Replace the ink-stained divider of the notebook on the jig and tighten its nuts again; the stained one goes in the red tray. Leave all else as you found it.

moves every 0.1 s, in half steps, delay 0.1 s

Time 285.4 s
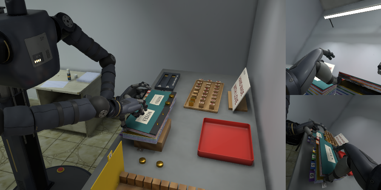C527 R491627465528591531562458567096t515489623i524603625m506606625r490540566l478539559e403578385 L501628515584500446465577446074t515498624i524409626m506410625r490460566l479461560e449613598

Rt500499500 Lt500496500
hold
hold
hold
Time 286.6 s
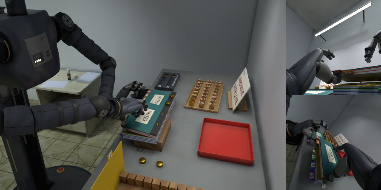C527 R491627466528591531562458567096t515487623i524603625m506606625r490540566l478539559e403578385 L496624506594500466492597478072t514497624i524409626m506410625r490460566l479461560e451616590

L489496474535484490500
L489498474533484489500t501499500i500502500m500502500
L491502470521490494500t501490500i499504500m500504500r500500499l500500499
L491504468t501478499i499510500m500510499r500500497l501500498
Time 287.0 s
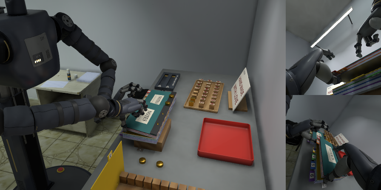C527 R491627466528591531562458567096t515487623i524603625m506606625r490540566l478539559e403578385 L495624502597500476500600499072t515498624i524410626m506411625r490460566l479461560e451617587

L489504467t502461494i499517499m500517497l501500497
L489504467t503459491i499519498m500518496r500500497
L490504465t500510500i501497500m500497501r500500502l500500502
L488502465t500521503i501493501m500493503r500500502l500500502
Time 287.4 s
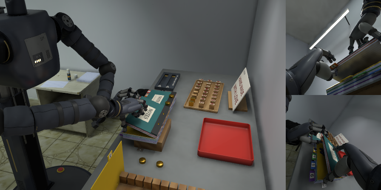C527 R491627465528591531562458567096t515487623i524603625m506606625r490540566l478539559e403578385 L492625494597500477500600500023t515466621i523428624m506428622r490460563l479461557e450620580

L488504465t501529503i501491501m500491503e502508467
L489506467i500501500m500500501r500500501l500500501
L489506467t501504500i500502500m500502500
L488508465t501500500i500504500m500504500
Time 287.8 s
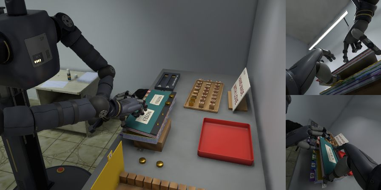C527 R491627465528591531562458567096t515487623i524603625m506606625r490540566l478539559e403578385 L490626487597500477500600500058t514493624i524420626m506420625r490460565l479461559e450622574

Rt501502501 L488510465t502491500
L489510467t503476497i499509499m500509498r500499498l500499498
L494510479t505461490i499516496m500515495r500500497l501500497
L498504493t505457486i498518496m499517494r500500497l501500497
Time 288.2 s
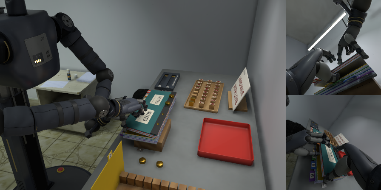C527 R491627465528591531562458567096t515488623i524603625m506606625r490540566l478539559e403578385 L488628480597501477499600500038t514480624i523427625m506427624r490460565l479461559e448624568

L499504502t505466485i499515495m499514494r500500497l501499497
L499502502t502484494i499505499m500504499r500500497l501500498
L499504502t502483494i499512497m500511498r500500497l500500498
L499506502t501486495i499511498r500500497l500500498
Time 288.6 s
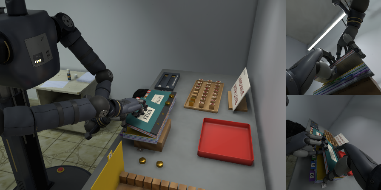C527 R491627465528591531562458567096t515488623i524603625m506606625r490540566l478539559e403578385 L488629480597500477500600500010t516461620i522436623m506435622r490460561l479460555e448624566

L500506500t503475488i499517495m499516495l500500498
L502506501t503477489i499514495m499513495r500499497l500499498
Lt499510504i501497502m500497503r500500507l500501506
Lt499512504i501496502r499498506
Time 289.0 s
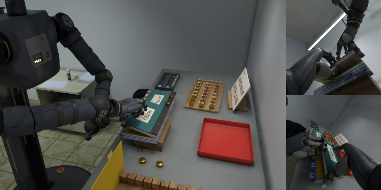C527 R491627465528591531562458567096t515488623i524603625m506606625r490540566l478539559e403578385 L487630480597500477500600500009t516462621i523438624m505438623r491460558l479460553e447625566

Lt499513504i501495502m501496503r499500507
Rt501500500 Lt499508502i500498501m501498501r500500502
Rt501500500 Lm501500500
Rt500500499 L500500500i500501499m500501499r500500501
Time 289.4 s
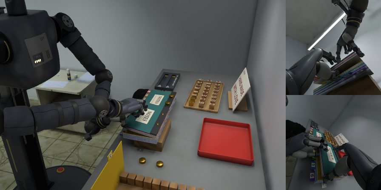C527 R491627465528591531562458567096t516488623i524603625m506606625r490540566l478539559e403578385 L488630480597500477500600500028t515477626i524434626m507434626r490460565l479461559e447625566

Rt499500500 L500502500t500495499i500508499m500507499
L502504501t500494499i500507500m500506500
L502504501i500505500m500505500
Li500505500m500505500
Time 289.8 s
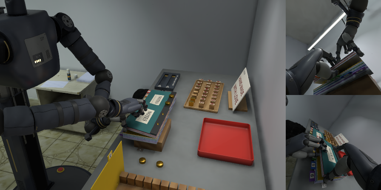C527 R491627466528591531562458567096t515488623i524603625m506606625r490540566l478539559e403578385 L488631480597501477499600500018t515473625i524441626m507440625r490460566l479461560e447625566

Li500506500m500506500
hold
L500500500i500506500m500506500
Lt501492498i499503499m499502499
